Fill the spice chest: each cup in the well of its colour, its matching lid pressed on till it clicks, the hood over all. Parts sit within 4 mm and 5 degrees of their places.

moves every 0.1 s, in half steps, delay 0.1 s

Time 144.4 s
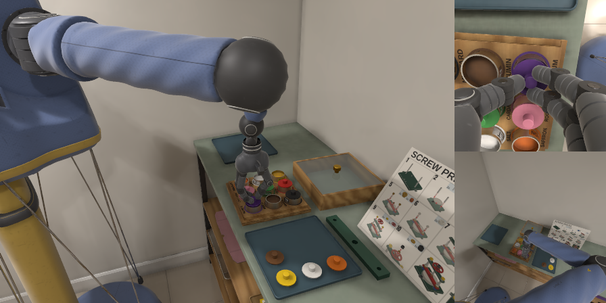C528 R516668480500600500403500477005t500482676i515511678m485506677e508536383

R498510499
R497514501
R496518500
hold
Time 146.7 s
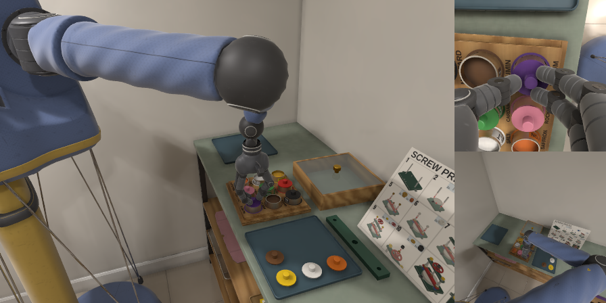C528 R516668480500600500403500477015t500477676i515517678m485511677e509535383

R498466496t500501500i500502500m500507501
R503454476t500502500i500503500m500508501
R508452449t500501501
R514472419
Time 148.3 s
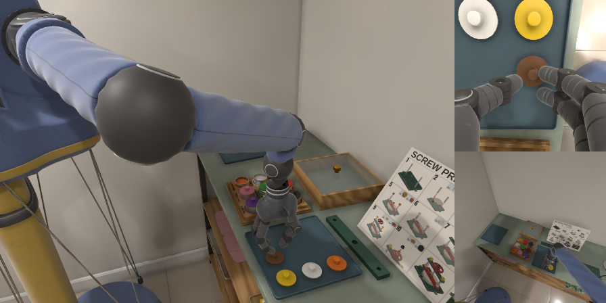C528 R528671426500600500403500477019t500478677i515520678m485520678e474535346

R496496500
hold
hold
R497506501
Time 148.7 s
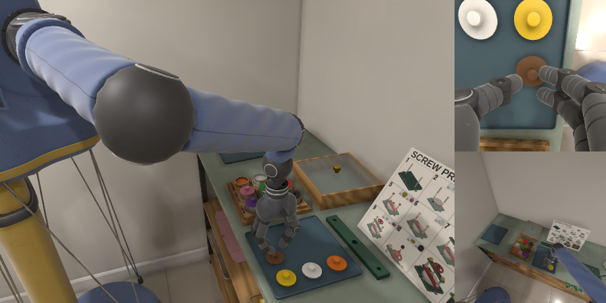C528 R528670425500600500403500477019t500478677i515520678m485520678e474535345

R496516500
R496524500
R496526500
R497522501
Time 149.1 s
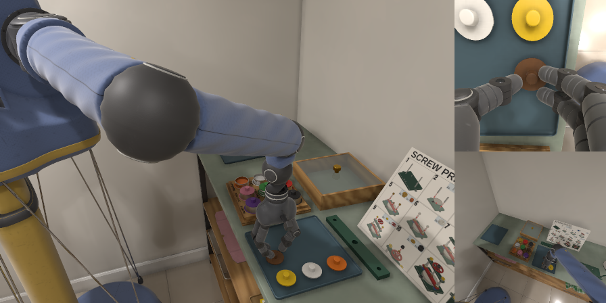C528 R528676426500600500403500477019t500478677i515520678m485520678e476535347

R498516499
hold
hold
hold
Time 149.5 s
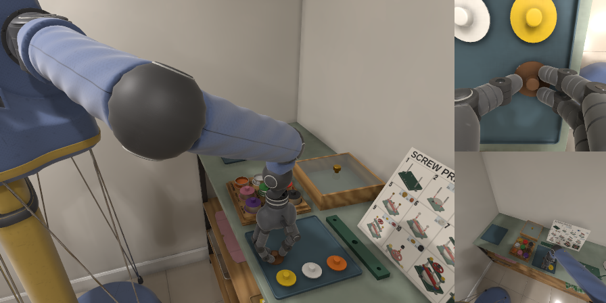C528 R528678425500600500403500477019t500478677i515520678m485520678e477535348

R496498502t500504500i500497501m500497501
Rt500505500i500496501m500496501
Rt500501500i500496500m500495500
Ri500494500m500494500
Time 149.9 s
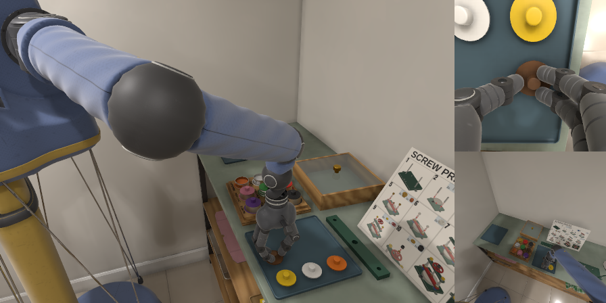C528 R528678426500600500403500477014t500481677i515517678m485516678e478535348

Ri500499500m500494500
Rm500495500
Rt500505498i500499499m500499499
Rt500508497i500496498m500497498
R498496499t500510496i500494497m500495497
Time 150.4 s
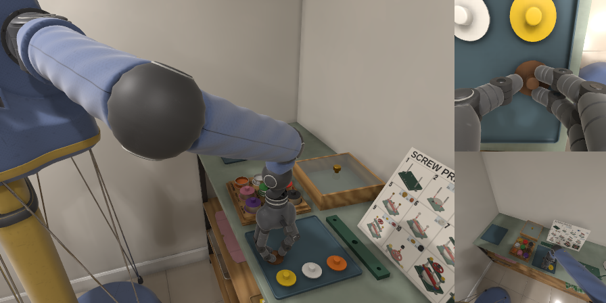C528 R528678426500600500403500477012t500480677i515514678m485513678e478535348

R496484500i500494498
R496466502t500509497
R499444513
R501428529t500508498i500495499m500498500
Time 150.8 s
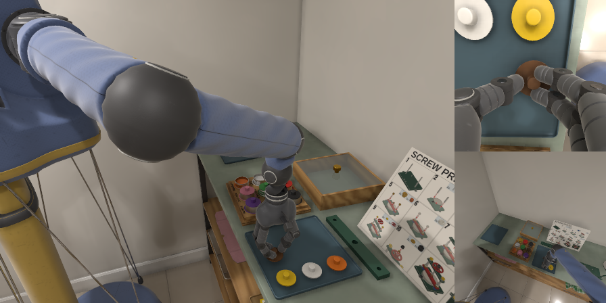C528 R528672426500600500403500477010t500481677i515514678m485512677e475535346

R504430554t500508497m500497499
R509440578t500509497i500494498
R510456595
R511468601t500507497i500495498m500497499
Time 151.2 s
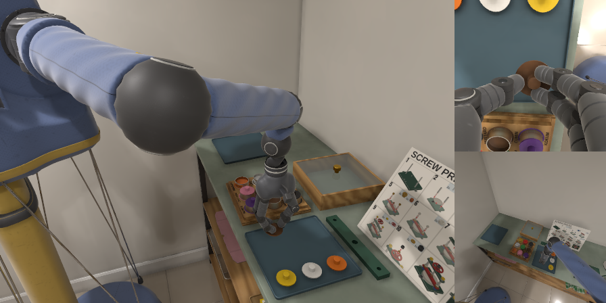C528 R530659442500600500403500477010t500481677i515515678m485512677e483534353

R510478602m500498499
R509482604t500506498i500496499e575490574
R507488603e573486577
R510490602
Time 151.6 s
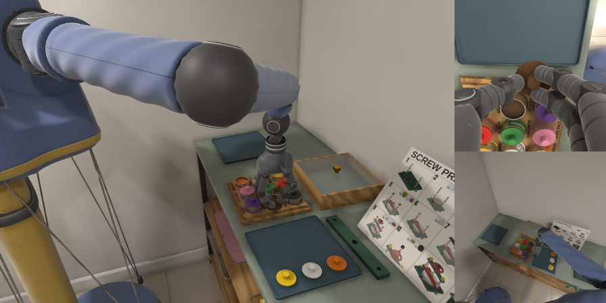C528 R532656465500600500403500477010t500481677i515515678m485512677e499532370

R508502594
R508510582
R503518556
R501518529
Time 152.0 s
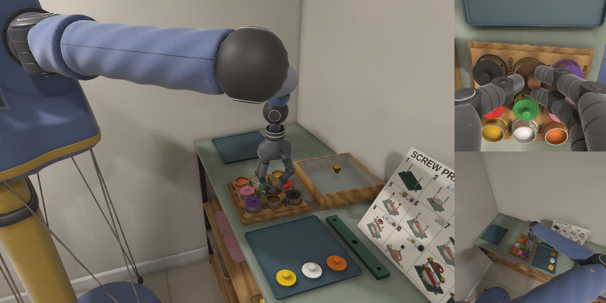C528 R534659482500600500403500477010t500481677i515514678m485512677e510532385

R498508511
R496500502
hold
hold
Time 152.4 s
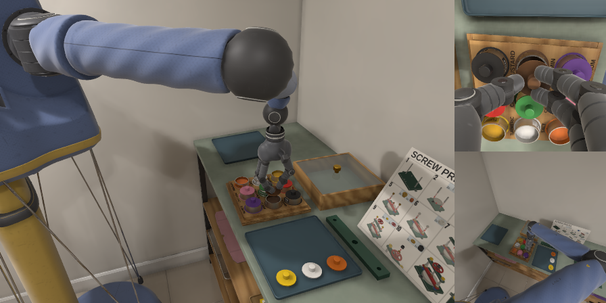C528 R534660484500600500403500477010t500481677i515514678m485512677e511532387

R497508501
R499520502
R500528500
R500528500
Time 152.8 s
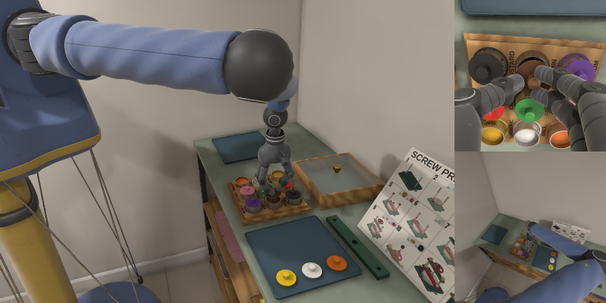C528 R535664484500600500403500477010t500481677i515514678m485512677e512534388

R497522501
R496514500
R496510500e502498504
R497512501e502502504
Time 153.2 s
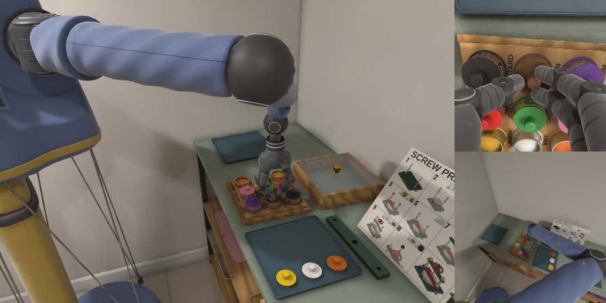C528 R535668484500600500403500477010t500480677i515514677m485512677e512535389

R497514501t500508497i500495499e502504504
R497518501m500497499e502506504
R497518501t500509496i500495499e502506504
R498516499e501510503
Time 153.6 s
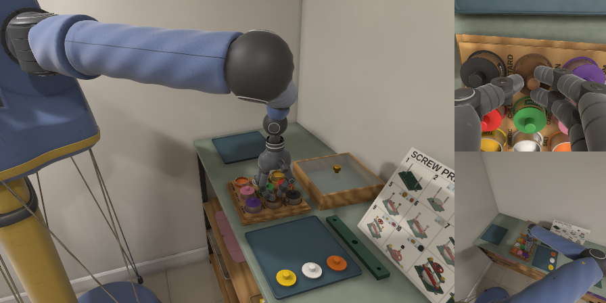C528 R535669484500600500403500477010t500480677i515514676m485511676e513534390

R498506499
R498498499
hold
R496498500
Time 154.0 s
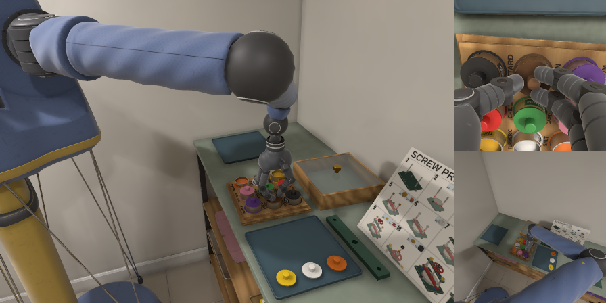C528 R535669484500600500403500477010t500480677i515514677m485512677e513535390

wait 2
R497498501t500508497i500496499m500498499
Rt500504498i500500501m500502500
Rt500500499i500504501m500507501
Rt500498500i500506501m500508501
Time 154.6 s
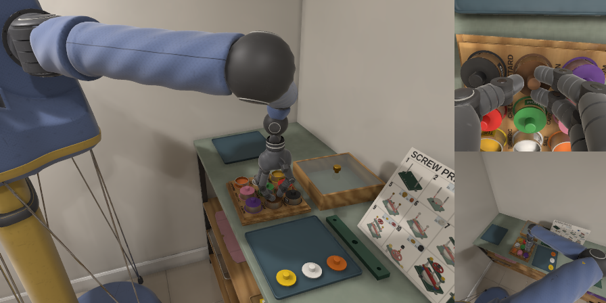C528 R535669484500600500403500477011t500480676i515514677m485513677e513535390

Ri500507501m500508501
Rm500506502
Ri500506502m500506502
R496498500i500506502
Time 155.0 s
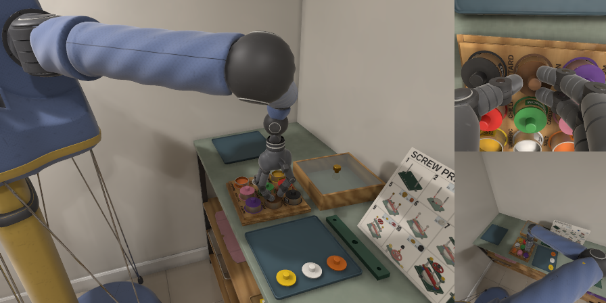C528 R535668484500600500403500477018t500479676i515518677m485519677e513535389

R496490500m500505502
R496478500i500505502m500505502
R499462490i500500501m500500501
R503448472i500498499m500497499
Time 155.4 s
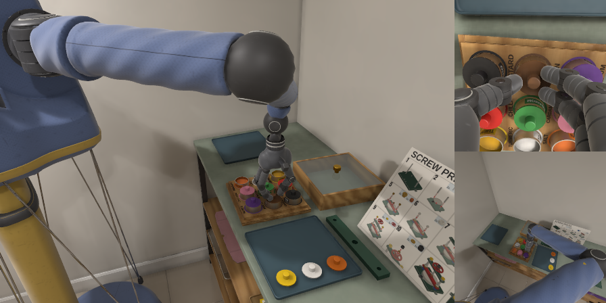C528 R535666483500600500403500477023t500479676i515523679m485523679e511534387

R508456444i500497499
R515478418
R520496402
R522504399e449500434
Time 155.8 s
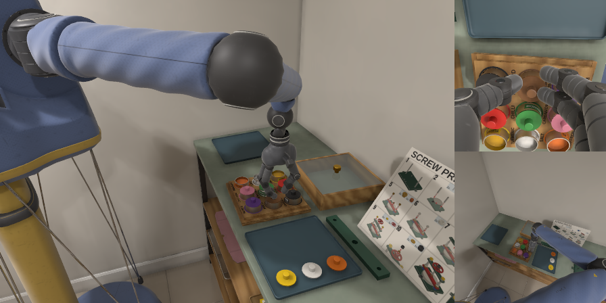C528 R538659469500600500403500477020t500478676i515521678m485521678e502533373

R521508400
R520506402
R519506399
R519506399
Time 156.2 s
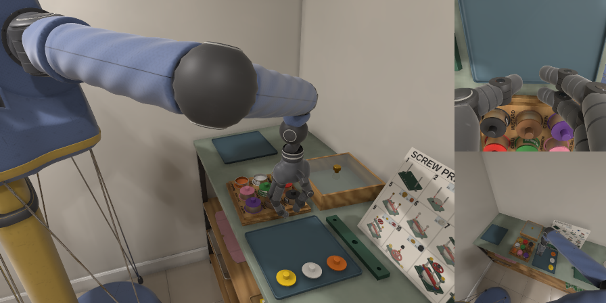C528 R544661447500600501403500477020t500478676i515521678m485520678e490534360

R521508400
R521510400
R518516405
R516522416
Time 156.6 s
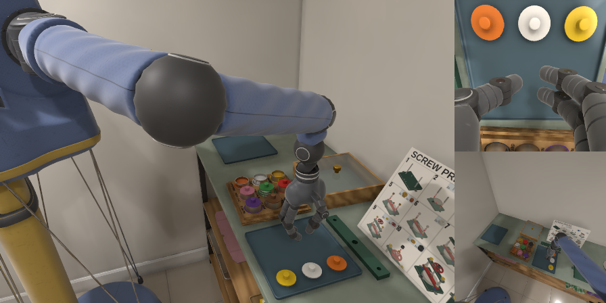C528 R549664425499600501403500477020t500478676i515521678m485520678e481534351

R512526437
R508524460
R501516482
R497504493
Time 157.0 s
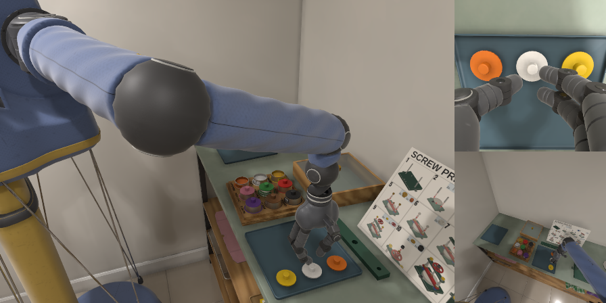C528 R552670412499600500403500477020t500478676i515521678m485520678e479534349

hold
hold
hold
hold
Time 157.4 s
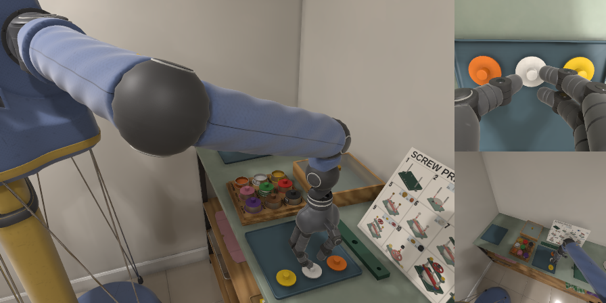C528 R552670412500600500403500477020t500478676i515521678m485520678e479534349

hold
R498496503
hold
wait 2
R497506501
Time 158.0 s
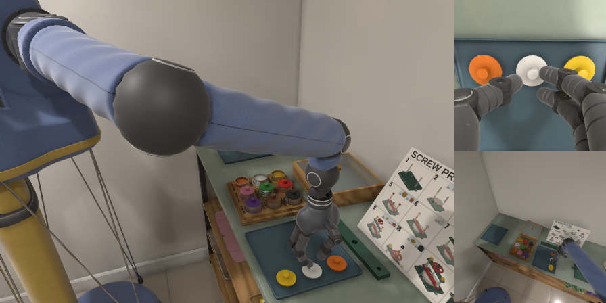C528 R552670412500600500403500477020t500478676i515521678m485520678e479534349

R497516501
R497524501
R496528500
R496524500
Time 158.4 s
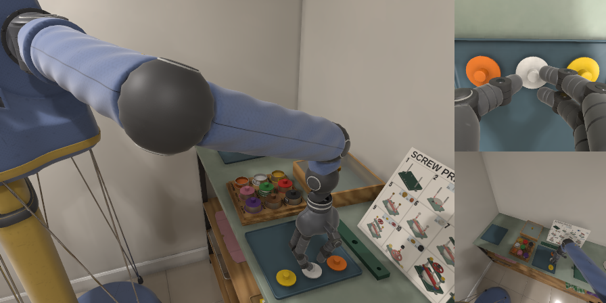C528 R552675413500600500403500477020t500478676i515521678m485520678e481535351

R497516501
hold
R497498501
hold
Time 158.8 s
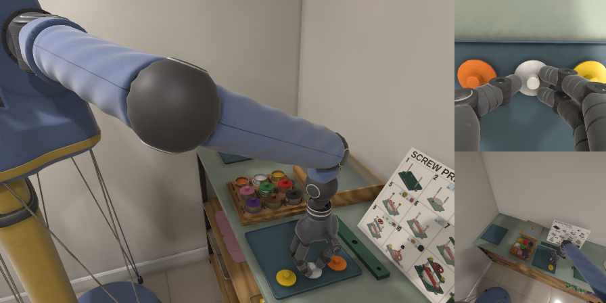C528 R552678412500600500403500477020t500478676i515520678m485520678e482535352

hold
Rt500504500i500496500m500496500
Rt500505500i500495500m500495500
Rt500499500i500495500m500495500
Rt500498500i500498500m500495500
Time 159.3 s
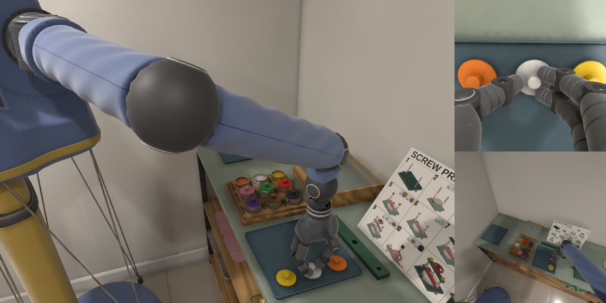C528 R552678412500600500403500477014t500481677i515517678m485516678e482535352

Ri500500499m500495500
Ri500501500m500495500
Rm500495500
Rm500494500
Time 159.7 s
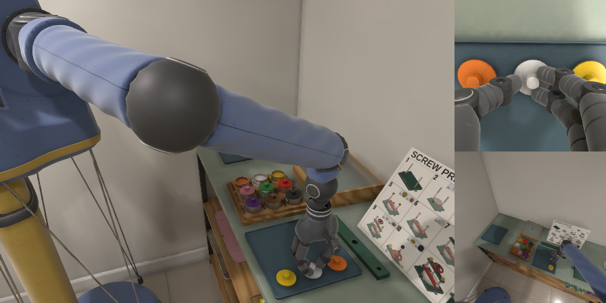C528 R552678412500600500403500477013t500479677i515517678m485511678e482535352

Rt500503499i500498499m500498499
Rt500506498i500496499m500498498
R497496501t500507498i500495499m500498498
R497482501
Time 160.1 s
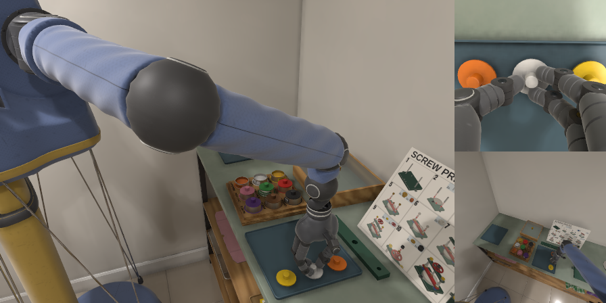C528 R552678412500600500403500477007t500483676i515515678m485508677e482535352

R496464502t500501500i500498499m500500501
R492442516t500501500i500497499m500499500
R488428535t500502499
R483434562t500504499i500496499m500498499
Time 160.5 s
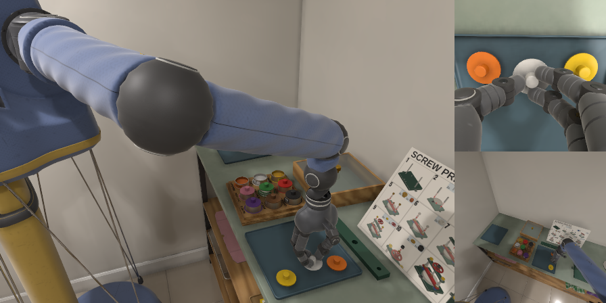C528 R551667416500600500403500477006t500483676i515515678m485507677e479534349

R477448587t500505498i500495498m500498499
R476464600m500497499
R476476605t500505498i500494498
R475484606i500495498e552498546
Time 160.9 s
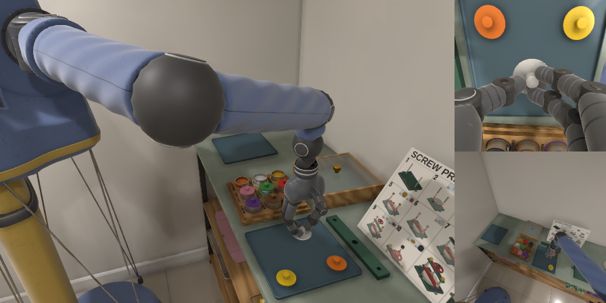C528 R547659437500600500403500477005t500484676i515515678m485506677e486534356

R471488604t500503499i500496499m500499500
R471488604
R471490604
R473492605i500495498
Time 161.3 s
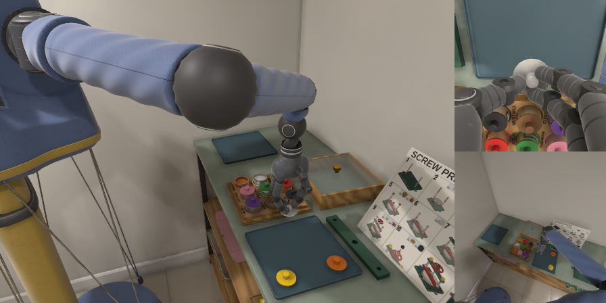C528 R541657459500600500403500477005t500483676i515515678m485506677e498534368

R472492607
R473490605
R473490605
R473490605
